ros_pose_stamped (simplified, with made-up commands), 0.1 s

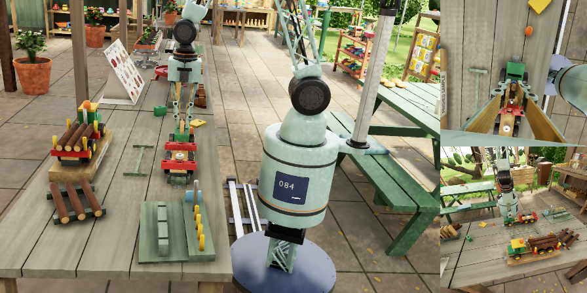R 146 -446 126, 0 0 -100, -36 93 0, 18. Base. Camera 1509 122 667, -88 -26 -40, -32 95 7
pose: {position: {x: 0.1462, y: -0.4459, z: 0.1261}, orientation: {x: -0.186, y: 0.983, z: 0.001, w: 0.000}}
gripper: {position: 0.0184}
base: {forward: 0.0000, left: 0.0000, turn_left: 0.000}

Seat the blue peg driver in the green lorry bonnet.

pose: {position: {x: 0.1463, y: -0.4461, z: 0.1173}, orientation: {x: -0.186, y: 0.983, z: -0.001, w: 0.001}}
gripper: {position: 0.0004}
base: {forward: 0.0001, left: 0.0001, turn_left: 0.000}
